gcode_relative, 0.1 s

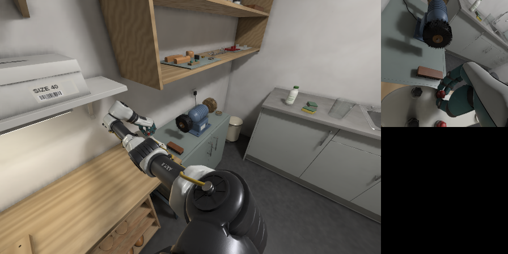R 497 -564 1026, -1 -1 -100, -62 -78 1, 13, tips 14 31 124, 24 59 126, 6 58 126, -10 42 56, -22 42 51. Base. Camera 28 -86 1535, 31 -74 -60, -92 -39 1

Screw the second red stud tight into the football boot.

G91 G1 X0.4 Y0.3 Z0.2 A-0.1 B0.1 C5.9 S22.8
M100 (thumb) -0.1 -1.9 0.1
M100 (index) 0.3 2.7 0.2
M100 (middle) -0.1 5.7 0.3
M100 (ring) 0.1 -1.2 2.3
